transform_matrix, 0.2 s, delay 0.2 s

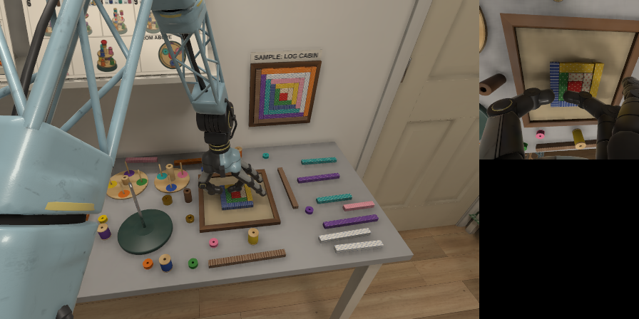R 686 31 41, 2 -6 -100, 35 -93 7, 13, tips 0 -20 158, 30 116 164, 0 17 161, -30 116 164. Camera 92 -165 679, 75 19 -63, 25 -97 1
matrix: 0.937 0.350 0.022 0.686 0.350 -0.935 -0.061 0.031 -0.001 0.065 -0.998 0.041; gripper: 0.013; thumb: 0.000 -0.020 0.158; index: 0.030 0.116 0.164; middle: 0.000 0.017 0.161; ring: -0.030 0.116 0.164

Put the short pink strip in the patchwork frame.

matrix: 0.997 0.031 -0.065 0.703 0.028 -0.998 -0.058 -0.063 -0.066 0.056 -0.996 0.072; gripper: 0.016; thumb: 0.000 -0.022 0.158; index: 0.030 0.124 0.157; middle: 0.000 0.019 0.160; ring: -0.030 0.124 0.158
